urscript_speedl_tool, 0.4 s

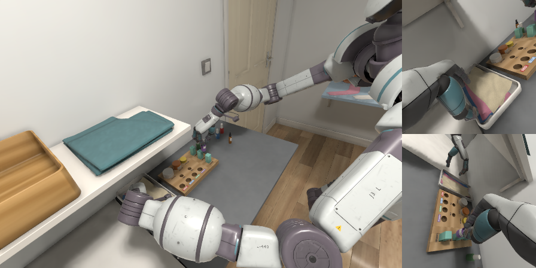R -40 590 790, -13 97 19, -92 -5 -39, 4, tips 22 43 154, 29 64 154, 6 69 155. L -294 659 473, -10 98 17, 50 20 -84, 74, tips 21 -10 153, 30 -105 155, 5 -105 154. Base. Camera 755, -5 57 82, 100 9 0

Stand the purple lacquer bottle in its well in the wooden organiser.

speedl(in_tool([0.128, 0.106, 0.035, 0.07, -0.03, 0.31]), a=5) # right
rq_move(255) # right
set_thumb([0.000, 0.000, 0.000]) # right
set_index([0.000, 0.000, 0.000]) # right
set_middle([0.000, 0.000, 0.000]) # right
speedl(in_tool([0.000, 0.000, 0.000, 0.00, 0.00, 0.00]), a=5) # left
rq_move(95) # left
set_thumb([0.000, 0.000, 0.000]) # left
set_index([0.000, 0.000, 0.000]) # left
set_middle([0.000, 0.000, 0.000]) # left
set_base([0.000, 0.000, 0.000])
